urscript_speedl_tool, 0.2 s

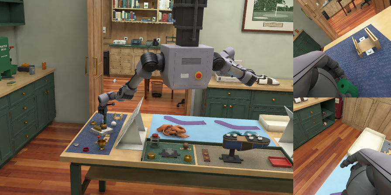R 688 481 2451, -33 88 34, 94 30 15, 63, tips 15 -7 124, 25 99 126, 5 44 74, -11 40 66, -27 38 59. L -319 857 2348, 0 100 0, 17 0 -99, 24, tips 15 -25 124, 22 -66 125, 5 -64 125, -11 -40 60, -27 -38 55. Base. Camera 906, 1 27 96, 100 -3 0

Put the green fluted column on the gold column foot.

speedl(in_tool([0.000, 0.000, 0.000, 0.00, 0.00, 0.00]), a=5) # right
rq_move(88) # right
set_thumb([0.000, 0.000, 0.000]) # right
set_index([0.000, 0.000, 0.000]) # right
set_middle([0.000, 0.000, 0.000]) # right
set_ring([0.000, 0.000, 0.000]) # right
set_little([0.000, 0.000, 0.000]) # right
speedl(in_tool([-0.004, 0.032, -0.137, 0.00, 0.00, 0.22]), a=5) # left
rq_move(230) # left
set_thumb([0.000, 0.000, 0.000]) # left
set_index([0.000, 0.000, 0.000]) # left
set_middle([0.000, 0.000, 0.000]) # left
set_ring([0.000, -0.004, -0.007]) # left
set_little([0.000, -0.005, -0.009]) # left
set_base([0.000, 0.000, 0.00])
